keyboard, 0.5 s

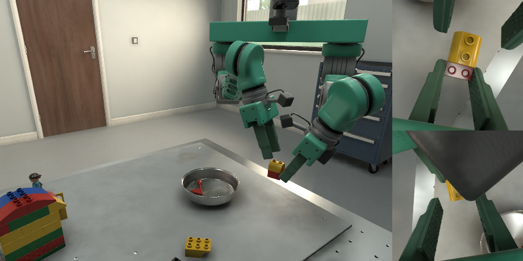R 191 279 606, 31 93 -22, -58 0 -81, 43. L 221 328 583, -38 88 27, 58 0 81, 31. Base. Camera 399, 0 34 94, 100 0 0

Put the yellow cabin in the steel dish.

R> d8 f25 s5 L> x31
